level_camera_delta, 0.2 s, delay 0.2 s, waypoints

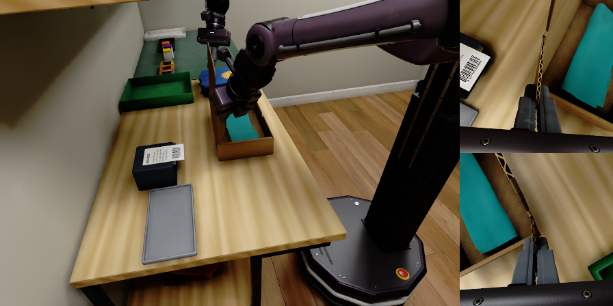R -89 354 970, -17 89 -42, -96 -6 27, 2. L -39 366 632, -36 78 51, 85 6 52, 2. Base. Camera 548, -4 62 79, 100 6 0

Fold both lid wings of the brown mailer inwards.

R520501497493547507501 L520505512503454508501 B500500500
